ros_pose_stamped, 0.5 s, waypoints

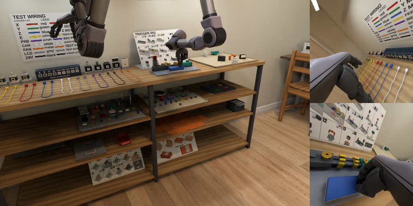R 301 -354 905, 0 0 -100, 61 -80 0, 13, tips 14 32 124, 22 60 126, 5 60 126, -11 40 66, -27 38 59. L 472 334 1140, 12 23 -97, -62 -74 -25, 96, tips 15 12 123, 26 -105 124, 5 -106 125, -16 -106 122, -40 -102 103. Base. Camera -772 635 1236, 75 -53 -39, -59 -80 -5
right_pose: {position: {x: 0.3008, y: -0.3535, z: 0.9050}, orientation: {x: -0.947, y: -0.320, z: -0.002, w: 0.001}}
right_gripper: {position: 0.0125}
right_thumb: {thumb_x: 0.0137, thumb_y: 0.0323, thumb_z: 0.1245}
right_index: {index_x: 0.0216, index_y: 0.0598, index_z: 0.1256}
right_middle: {middle_x: 0.0050, middle_y: 0.0600, middle_z: 0.1256}
right_ring: {ring_x: -0.0113, ring_y: 0.0401, ring_z: 0.0663}
right_little: {little_x: -0.0271, little_y: 0.0379, little_z: 0.0591}
left_pose: {position: {x: 0.4721, y: 0.3338, z: 1.1405}, orientation: {x: -0.933, y: 0.336, z: -0.017, w: 0.128}}
left_gripper: {position: 0.0960}
left_thumb: {thumb_x: 0.0150, thumb_y: 0.0120, thumb_z: 0.1231}
left_index: {index_x: 0.0259, index_y: -0.1054, index_z: 0.1244}
left_middle: {middle_x: 0.0050, middle_y: -0.1062, middle_z: 0.1253}
left_ring: {ring_x: -0.0161, ring_y: -0.1063, ring_z: 0.1217}
left_little: {little_x: -0.0397, little_y: -0.1020, little_z: 0.1032}
base: {forward: 0.0000, left: 0.0000, turn_left: 0.000}

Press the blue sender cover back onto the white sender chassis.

right_pose: {position: {x: 0.3013, y: -0.3532, z: 0.9035}, orientation: {x: -0.996, y: -0.091, z: -0.002, w: 0.002}}
right_gripper: {position: 0.0000}
right_thumb: {thumb_x: 0.0180, thumb_y: 0.0535, thumb_z: 0.1166}
right_index: {index_x: 0.0206, index_y: 0.0507, index_z: 0.1215}
right_middle: {middle_x: 0.0050, middle_y: 0.0475, middle_z: 0.1199}
right_ring: {ring_x: -0.0114, ring_y: 0.0402, ring_z: 0.0611}
right_little: {little_x: -0.0272, little_y: 0.0380, little_z: 0.0544}
left_pose: {position: {x: 0.4722, y: 0.3341, z: 1.1407}, orientation: {x: -0.933, y: 0.336, z: -0.017, w: 0.128}}
base: {forward: -0.0001, left: -0.0002, turn_left: 0.000}
